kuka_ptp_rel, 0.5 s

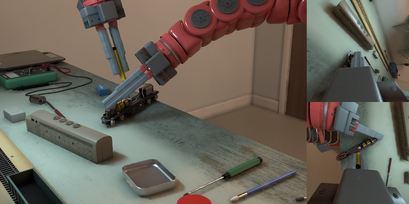R joints 28 35 -9 -14 21 -20 -107, 590 -250 946, -13 27 -95, 98 -11 -17, 10. L joints -27 9 -11 14 -49 -12 110, 655 -185 900, 79 -23 -57, 43 -45 78, 0. Torso joints 830. Camera 991 447 1140, -54 -78 -32, -82 58 -3

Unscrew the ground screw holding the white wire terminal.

R: PTP_REL {A1 8.20, A2 -0.25, A3 -6.36, A4 1.12, A5 3.15, A6 -0.66, A7 -2.03}
R: GRIP(0.5)
L: PTP_REL {A1 0.19, A2 -0.07, A3 -0.17, A4 0.18, A5 0.31, A6 -0.12, A7 -0.79}
SET_torso({t1 -2.2})
